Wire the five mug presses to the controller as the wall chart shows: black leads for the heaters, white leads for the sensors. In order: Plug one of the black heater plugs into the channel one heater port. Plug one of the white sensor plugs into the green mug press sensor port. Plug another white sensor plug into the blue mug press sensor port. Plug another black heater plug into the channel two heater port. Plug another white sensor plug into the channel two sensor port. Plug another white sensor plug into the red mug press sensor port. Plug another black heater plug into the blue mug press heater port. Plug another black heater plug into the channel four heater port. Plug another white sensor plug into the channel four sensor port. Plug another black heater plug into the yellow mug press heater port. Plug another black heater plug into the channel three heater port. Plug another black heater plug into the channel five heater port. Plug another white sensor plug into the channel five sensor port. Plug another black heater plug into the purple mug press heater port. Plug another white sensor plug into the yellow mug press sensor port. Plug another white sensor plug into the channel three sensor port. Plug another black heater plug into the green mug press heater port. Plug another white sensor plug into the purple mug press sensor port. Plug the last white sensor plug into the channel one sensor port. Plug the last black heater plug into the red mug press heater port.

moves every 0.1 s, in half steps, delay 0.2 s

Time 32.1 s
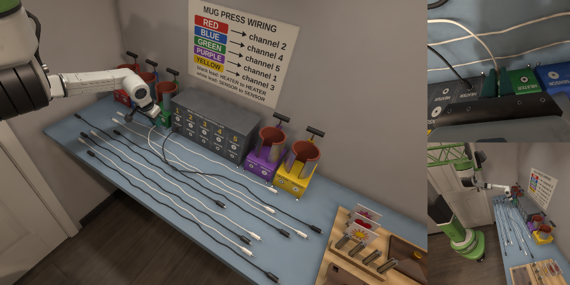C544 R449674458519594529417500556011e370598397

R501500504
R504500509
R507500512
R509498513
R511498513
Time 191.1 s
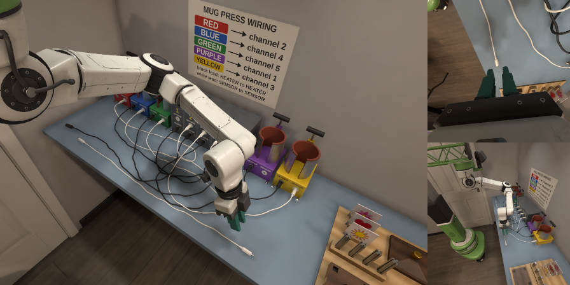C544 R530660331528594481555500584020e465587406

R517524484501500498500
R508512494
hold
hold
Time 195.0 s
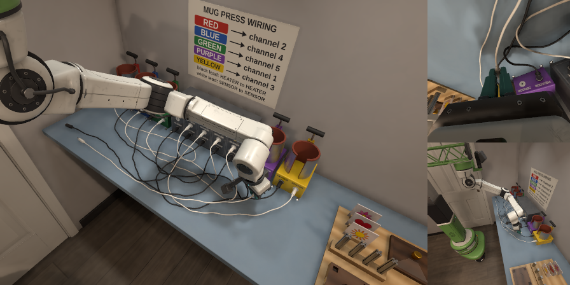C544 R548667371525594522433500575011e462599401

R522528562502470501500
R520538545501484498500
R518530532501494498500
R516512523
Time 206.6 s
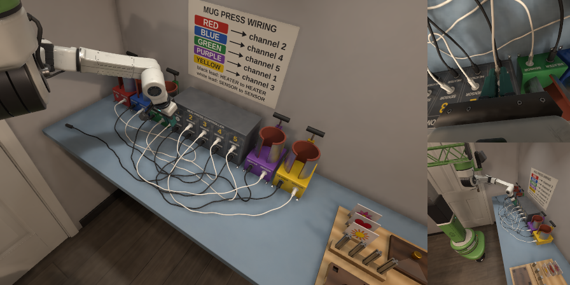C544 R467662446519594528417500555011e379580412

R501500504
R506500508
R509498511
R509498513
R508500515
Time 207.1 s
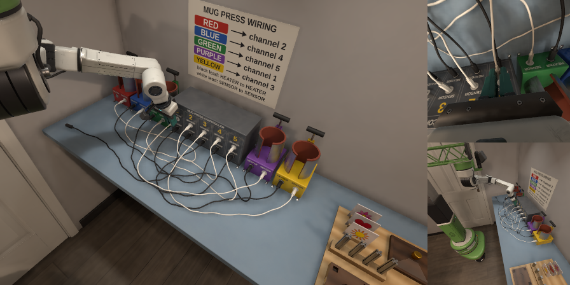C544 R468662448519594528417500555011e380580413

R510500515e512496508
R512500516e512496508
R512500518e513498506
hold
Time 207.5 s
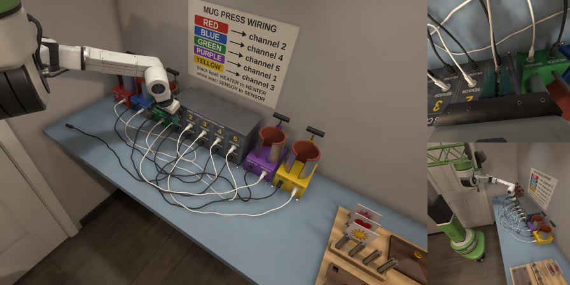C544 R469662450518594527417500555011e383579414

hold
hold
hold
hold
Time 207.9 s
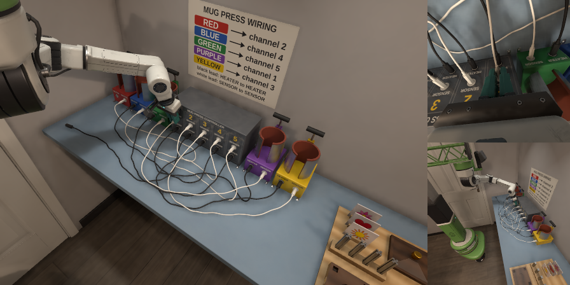C544 R469662451518595527417500555011e384579414

R503500503
R499500498
hold
hold
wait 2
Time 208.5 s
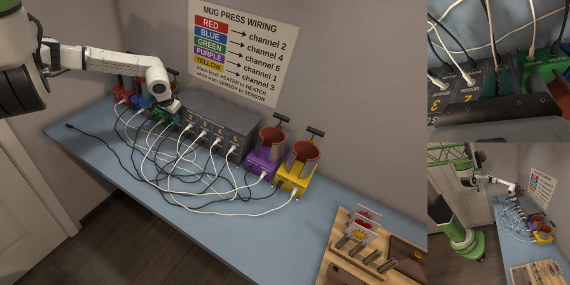C544 R469662451519594529417500555011e383579414

R499500498500500500516
hold
hold
hold
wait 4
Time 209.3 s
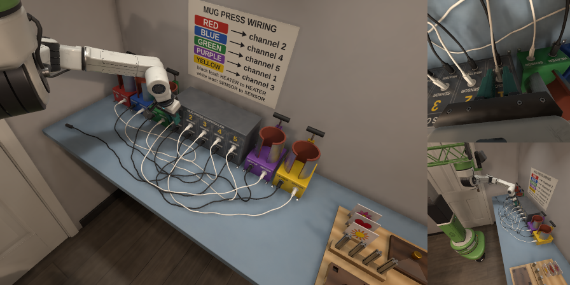C544 R469662451519594529417500555027e383580414

R498494493
R490486485
R472474473500496500495
R448462463500486500500
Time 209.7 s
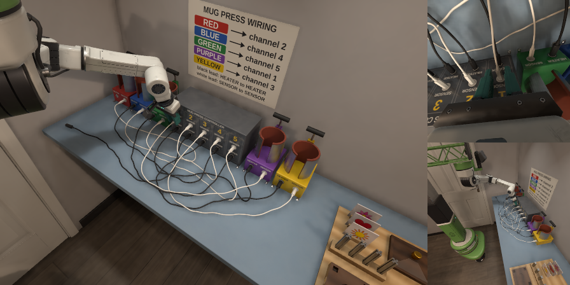C544 R468661449519594528417500555027e381579413

R422464468502474499500e430476468
R397480488502462499500
R382494506500452500500
R380500512500444500500
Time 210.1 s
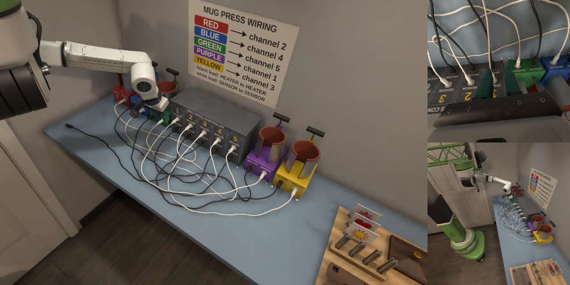C544 R453654443514593533408500540022e367575406

R384502513502440501500e444504449
R386502514504440501500e451504451
R391502511504440501500e457508453
R395502510504440501500e464510457
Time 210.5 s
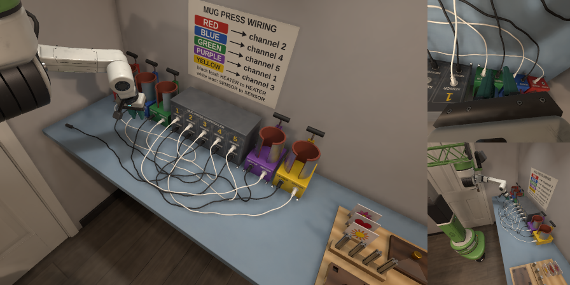C544 R427655446499593537400500498022e354576394

R395502510504440501500e472508461
R395502510502440501500
R394504507501440502500
R390506508501438502500
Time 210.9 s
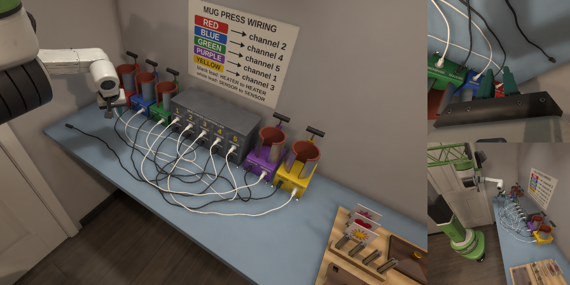C544 R405655448483592535411501455022e347579385

R385508509503440503500e482508468
R381510508503442503500e483504470
R381512508501448502500e487506473
R386514507501458502500e488506476
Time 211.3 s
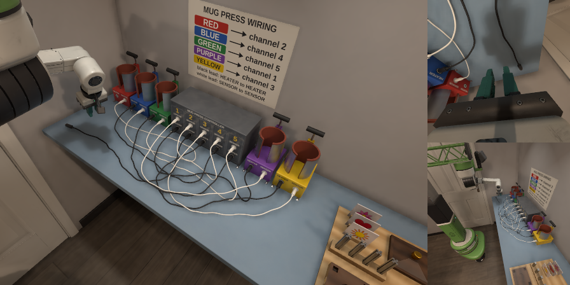C544 R380657450468591525439500420022e343581378

R404518508501470502500e492506483
R430524511499482502500
R454528514500492500500
R471526513
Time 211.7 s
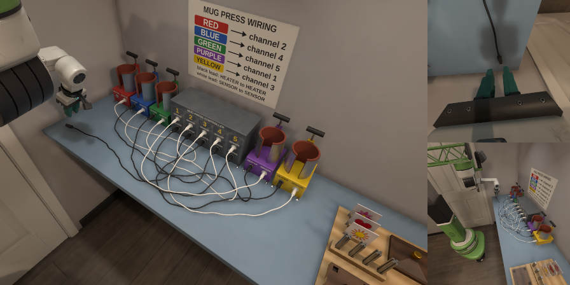C544 R360661452461591516460500408022e342583374

R481518507
R493508504
hold
hold
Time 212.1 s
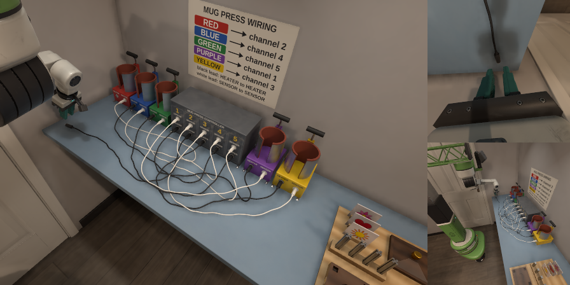C544 R355665454461591516461500408022e343585374

hold
R498512501
R493526504
R488544507
R485554508500502500500e515520506
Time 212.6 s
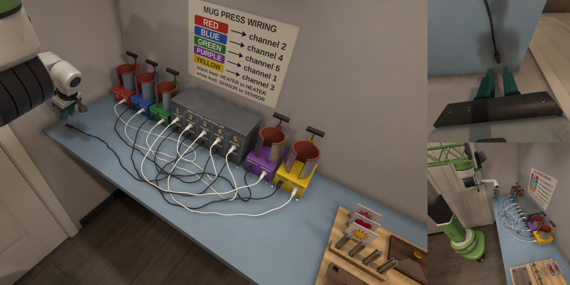C544 R355668454461591516461500408022e343586374

R488554505
R493546502
R498534499
R501522498
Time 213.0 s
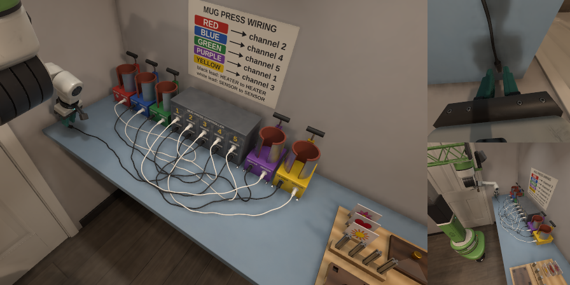C544 R352679455462591516461500408022e347591375

R500510500
hold
R500500500
R500500500500500500478
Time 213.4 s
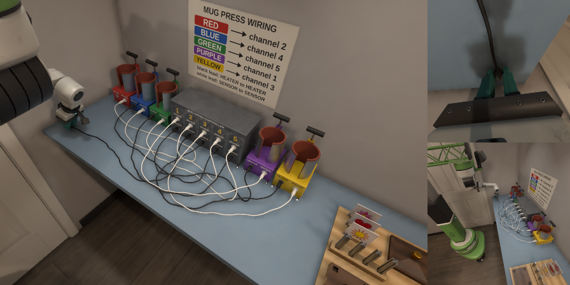C544 R352682455462591517460500408022e348593376

hold
hold
hold
hold
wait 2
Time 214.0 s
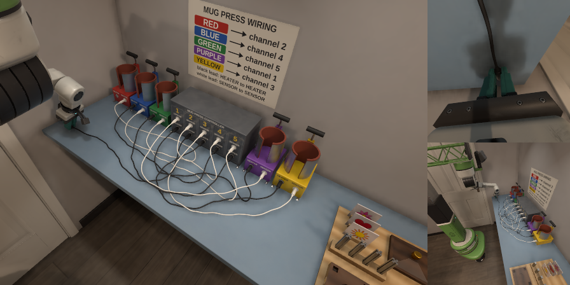C544 R352682455462591517460500408014e348593376

hold
R500484500
R501466502500504500500
R507446512500520500500e480464498
R516436525500538500500e477454502
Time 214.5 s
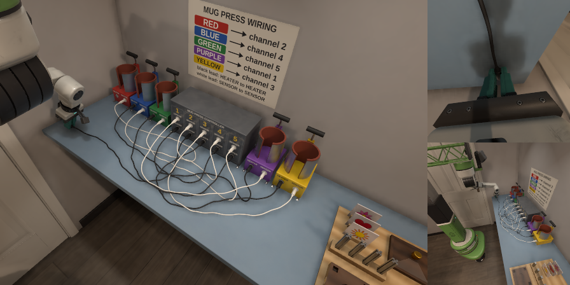C544 R352679456462591517459500409014e347591375

R524446540500550500500e484460506
R531466550500556500500e496474513
R537482554500560500500e502482515
R535492552502562501500e504486516
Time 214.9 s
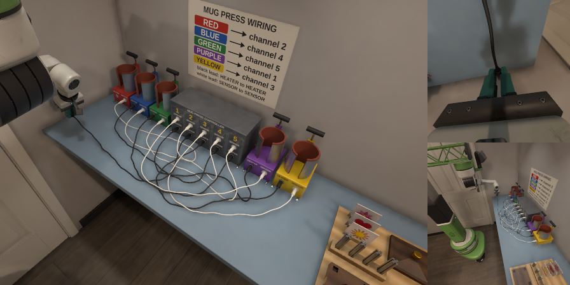C544 R357668463469591529431500427014e344583377

R534498547502560501500
R533498545501560498500
R533498545501560498500
R533498545500560500500
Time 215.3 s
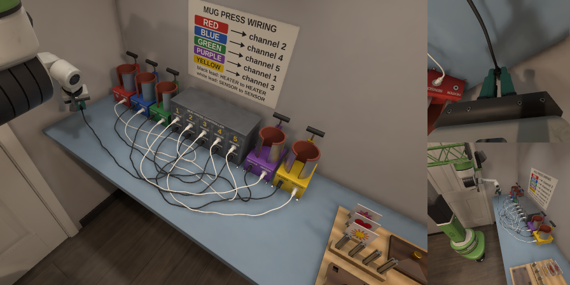C544 R365667474485591539406500465014e345581380

R534498543500560500500
R536498543500562500500
R537498546502562501500
R540498551502560501500
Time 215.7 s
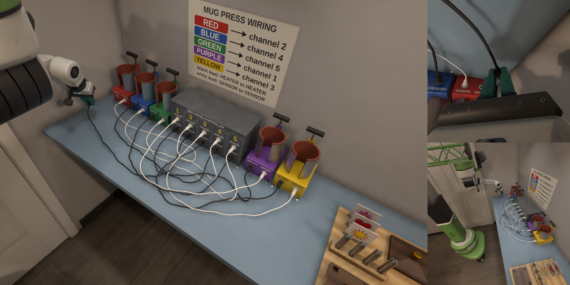C544 R372667483504591541400500509014e349584385

R541506553502558501500
R539518553500552500500
R534532543502534501500
R526540532502518501500
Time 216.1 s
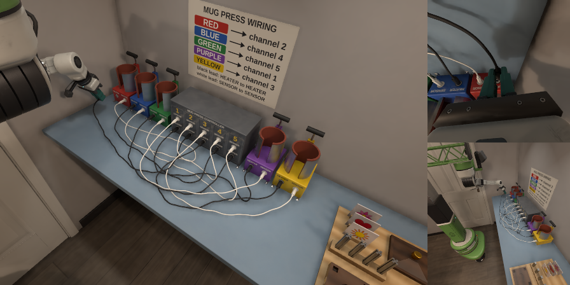C544 R380668495521591536413501549014e362590395

R518528526
R514512523
R508502515
hold
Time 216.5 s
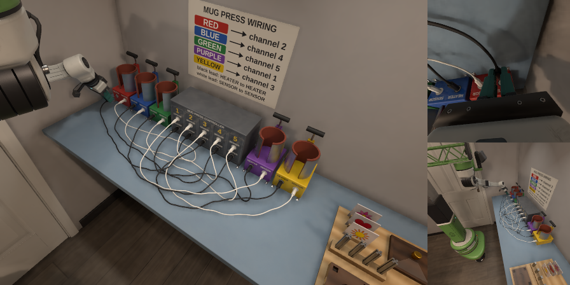C544 R385674501524591535417501555014e374593403

hold
hold
R503500503
R506500508
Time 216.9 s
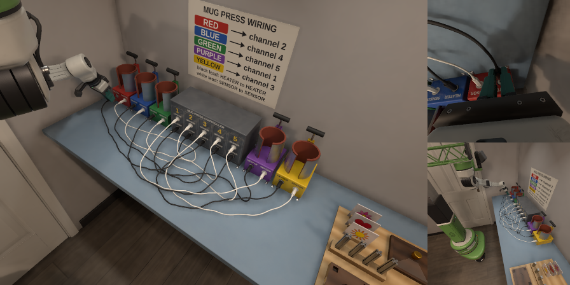C544 R385675502524591535417500555014e375593403

R507500510
R507498510
R507498510
R509500513
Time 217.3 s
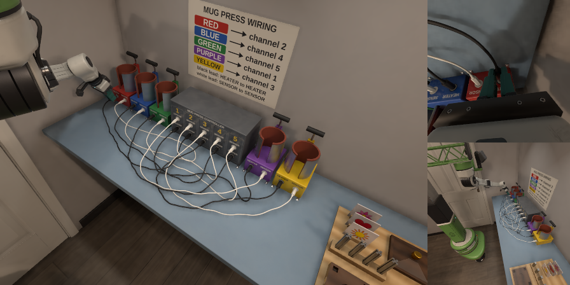C544 R386674503524591535417500555014e378593406

R510500515
R512500516
hold
R507500510
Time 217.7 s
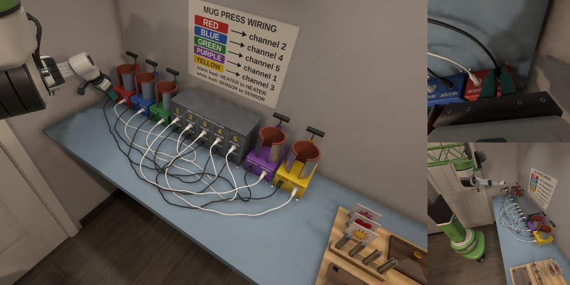C544 R387674505524591534417501555014e383592408

hold
R506500508
hold
R501500502
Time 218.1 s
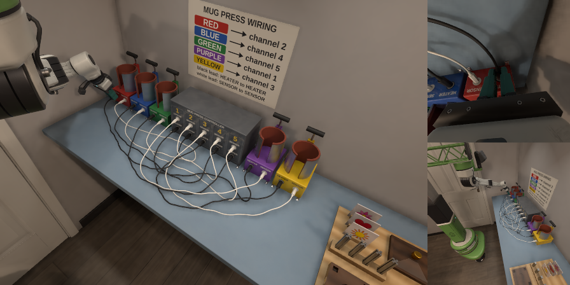C544 R388674505523591534417501555014e384592409

R499500498
hold
R499500498
hold
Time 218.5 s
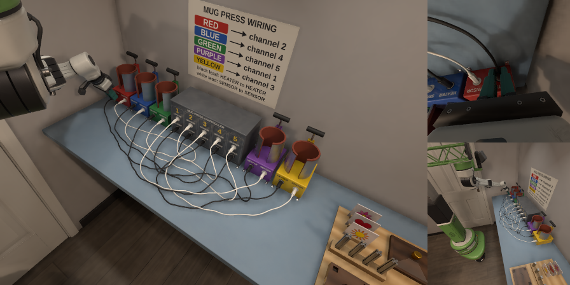C544 R388675505523591535417500555014e382593408

hold
R499500498500500500513
hold
hold
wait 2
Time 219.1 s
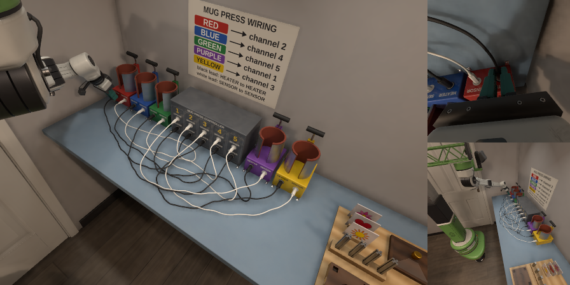C544 R388675505524590536417500555017e381593407

hold
R497492495
R490482485
R483466470e425482464
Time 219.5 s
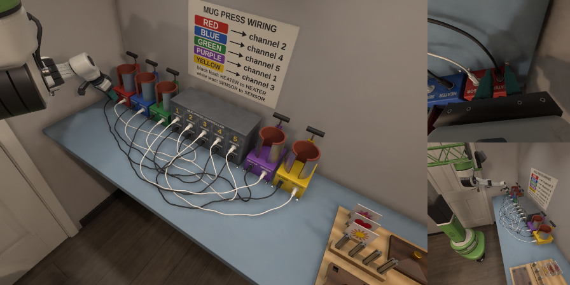C544 R387675505524590535417500555027e380593407

R483452451
R484442437498500499540
R504438426498500499540
R525438418500502500540
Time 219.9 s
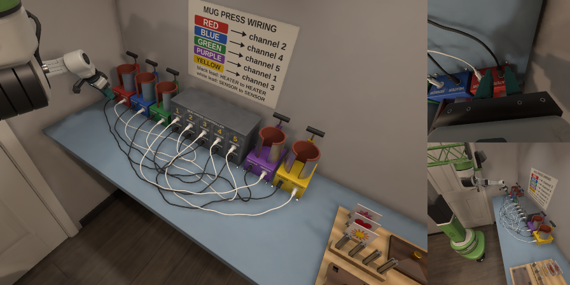C544 R384667497523590536416500555027e362588396

R540436409500502500540e426456438
R543434406498500499540e437450445
R544436409498500499540e450454450
R543438414499500498537e459456455
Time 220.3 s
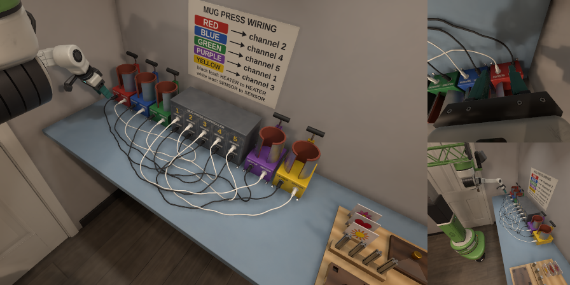C544 R390653480523590536417499555053e346579382

R534450433
R523468455498502499500
R512484479
R504494493
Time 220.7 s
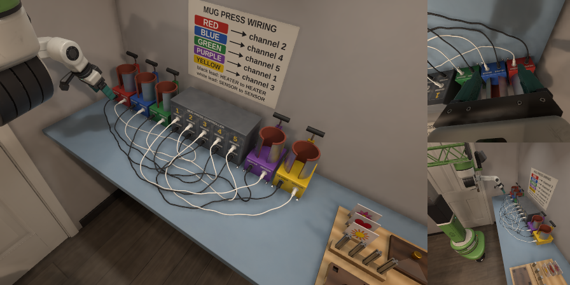C544 R398642463523590536416500555089e339572375

hold
hold
hold
hold
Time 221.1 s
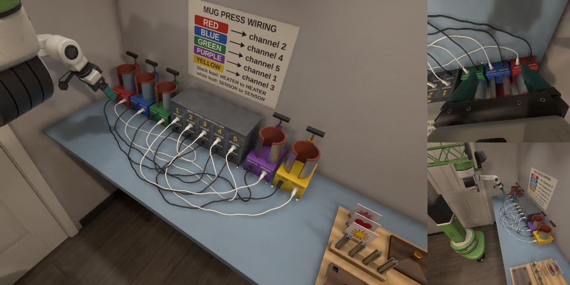C544 R399641462523591535417500555094e339571374

hold
hold
hold
hold
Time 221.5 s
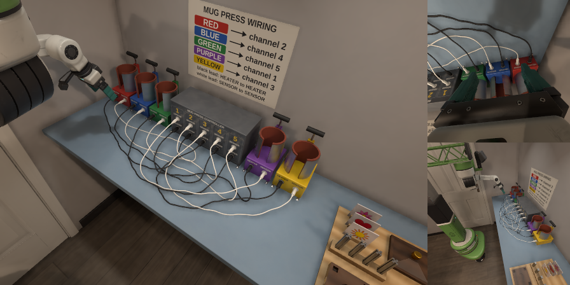C544 R399641462523591535417500555094e339571374

hold
hold
hold
hold
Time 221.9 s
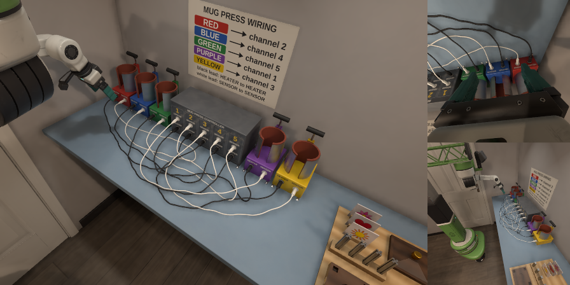C544 R399641462523591535417500555094e339571374

done
